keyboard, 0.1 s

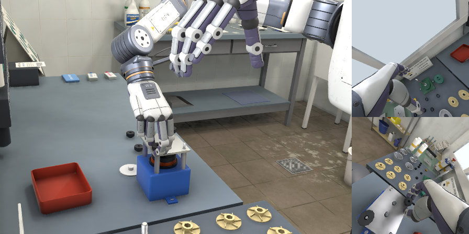R -19 366 726, 0 100 1, 49 1 -87, 29, tips 15 25 125, 24 69 126, 6 69 125, -10 40 66, -21 39 59. L 64 114 476, 0 100 0, 92 0 39, 96, tips 15 12 123, 21 -106 124, 4 -106 125, -13 -107 122, -28 -104 102. Base. Camera 505, 2 38 92, 100 -6 0

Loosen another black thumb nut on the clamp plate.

R> e2
